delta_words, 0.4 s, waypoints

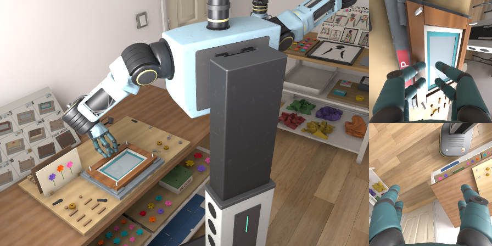R 295 480 1332, 0 100 0, -90 0 -43, 112, tips 19 -66 131, 19 66 131, -19 66 131, -19 -66 131. L -345 823 1045, 43 85 -32, 68 -53 -51, 17, tips 19 17 131, 19 -17 131, -19 -17 131, -19 16 131. Base. Camera 904, -2 55 83, 100 4 0

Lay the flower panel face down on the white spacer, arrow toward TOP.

R right 0 tipaway 0t500500500i500500500m500500500r500500500 L left 32 up 60 near 2 tipaway 11 tipleft 15 close 3t500499500i500501500m500501500r500499500 B500500500
